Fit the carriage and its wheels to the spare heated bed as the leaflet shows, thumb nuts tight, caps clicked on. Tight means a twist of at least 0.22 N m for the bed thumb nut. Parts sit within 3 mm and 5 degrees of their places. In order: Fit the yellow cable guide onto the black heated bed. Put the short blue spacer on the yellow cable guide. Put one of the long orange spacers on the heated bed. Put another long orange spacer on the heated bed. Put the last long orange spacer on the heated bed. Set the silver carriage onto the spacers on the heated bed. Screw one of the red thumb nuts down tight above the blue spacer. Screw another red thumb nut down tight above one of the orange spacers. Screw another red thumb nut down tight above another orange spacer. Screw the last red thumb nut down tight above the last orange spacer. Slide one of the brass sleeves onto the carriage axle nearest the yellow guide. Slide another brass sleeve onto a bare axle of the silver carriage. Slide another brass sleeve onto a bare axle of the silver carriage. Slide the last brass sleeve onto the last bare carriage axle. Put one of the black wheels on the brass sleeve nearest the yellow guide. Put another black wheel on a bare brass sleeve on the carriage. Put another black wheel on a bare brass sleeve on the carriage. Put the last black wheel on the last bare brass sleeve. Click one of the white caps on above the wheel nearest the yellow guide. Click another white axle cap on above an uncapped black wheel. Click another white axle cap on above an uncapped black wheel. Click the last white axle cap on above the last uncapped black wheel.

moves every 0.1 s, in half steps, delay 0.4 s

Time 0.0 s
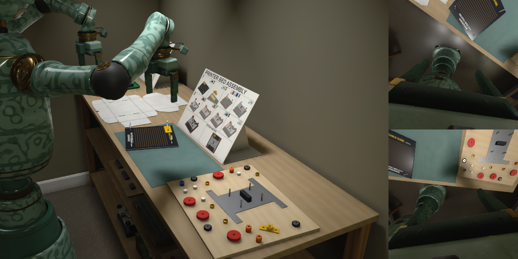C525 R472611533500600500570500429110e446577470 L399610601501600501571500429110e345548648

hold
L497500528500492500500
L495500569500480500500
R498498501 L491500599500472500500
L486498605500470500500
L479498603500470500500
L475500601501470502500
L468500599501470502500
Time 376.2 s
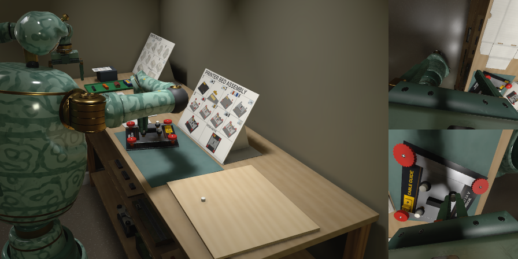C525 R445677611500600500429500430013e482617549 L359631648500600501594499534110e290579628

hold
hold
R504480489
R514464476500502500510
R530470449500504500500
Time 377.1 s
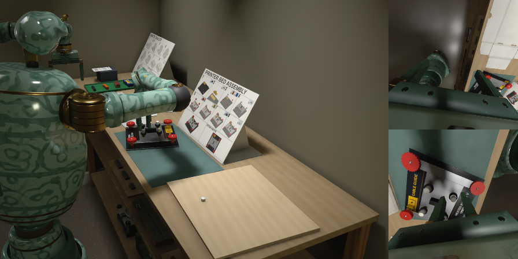C525 R448671606500600500428500431036e486614544 L359631648500600501594499534110e290579628

R555502406497508500500
R555500406500508500500
R553500404500508500500
R553500404497510500500
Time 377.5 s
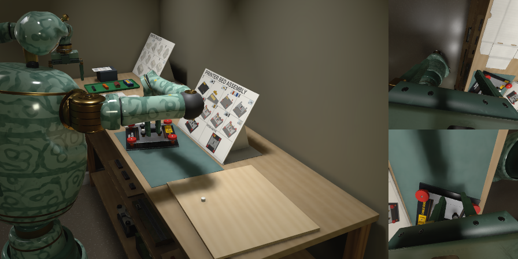C525 R461671586500600501423500436036e496615523 L359631648500600501594499534110e290580628

R553500404497510500500
R550500404498508501500
R550500404498508501500
R550502404497508500500
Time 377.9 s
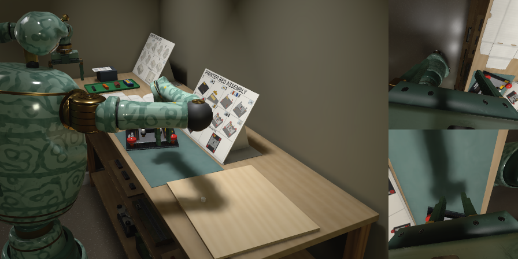C525 R471671569500600501420501440036e500614505 L359631648500600501594499534110e290580628

R550502404499508498500
R549500402500510500500
R549498402498510501500
R549500402497508500500
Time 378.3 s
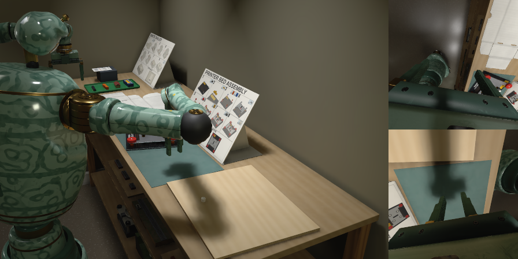C525 R483671546500600501416500446036e497612474 L359631648500600501594499534110e290580628

R548500404499508498500
R546500402499510498500e440492430
R545504403500510500500e439496436
R539520416500508500500e451496453
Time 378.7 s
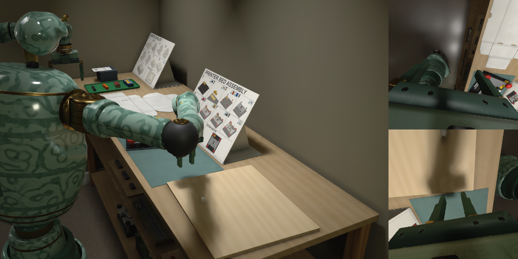C525 R494671525499600501412500452036e486609453 L359631648500600501594499534110e290580628

R531538431499506498500e466496471
R518546459497506500500e485502489
R507542484e499506498
R502524496
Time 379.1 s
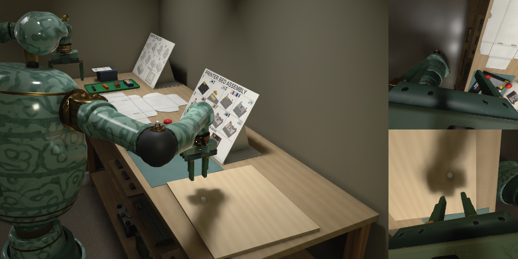C525 R504673504500600501409500458036e473608439 L359631648500600501594499534110e290579628

R500508497
hold
hold
hold
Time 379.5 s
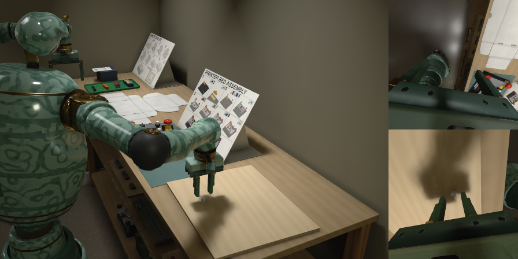C525 R506681499499600500408499460036e472608438 L359631648500600501594499534110e290580628

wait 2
R498506501500500500490
R498514504
R500516503
R500516500
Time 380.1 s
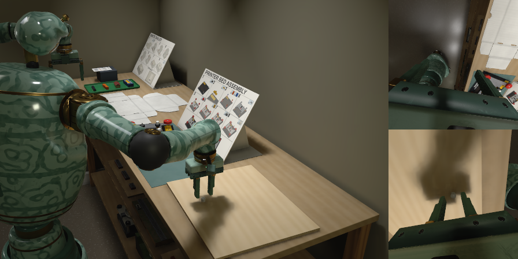C525 R506681499500600500408500460036e472608438 L359631648500600501594499534110e290580628

R500514500
R500510500
hold
hold
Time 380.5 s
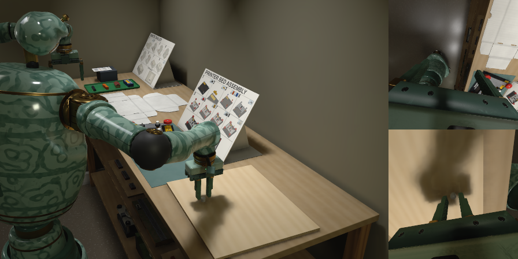C525 R506684499500600500408499460026e473609439 L359631648500600501594499534110e290580628

R499500498502500499474
hold
hold
hold
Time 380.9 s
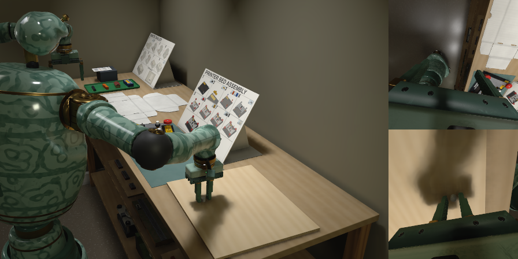C525 R506686499500600500408499460026e473609439 L359631648500600501594499534110e290580628

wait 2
R500474500
R498448501
R491426515e497494500
R481422534e509498508
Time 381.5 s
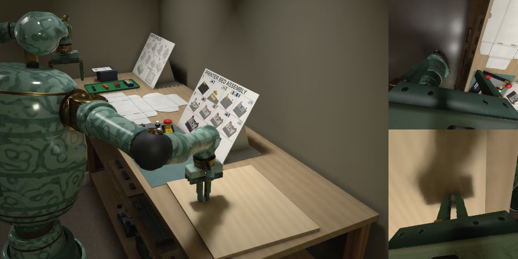C525 R506686499500600500408500460013e473609439 L359631648500600501594499534110e290580628

R470446561498502501500e532502526
R458478584e552506548
R454496595e561512561
R452498596
